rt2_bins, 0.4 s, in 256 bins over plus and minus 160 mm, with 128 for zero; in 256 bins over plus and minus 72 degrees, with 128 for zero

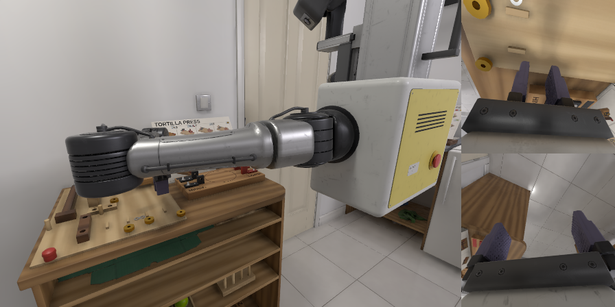R 388 -384 268, 0 0 -100, -82 -57 0, 94. L 433 464 72, 0 0 -100, 100 -1 0, 28. Base. Camera -252 589 367, 83 -49 -26, -51 -86 -2

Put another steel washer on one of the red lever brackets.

0 128 128 128 128 128 128 0 102 184 120 128 128 129 179 128 128 128
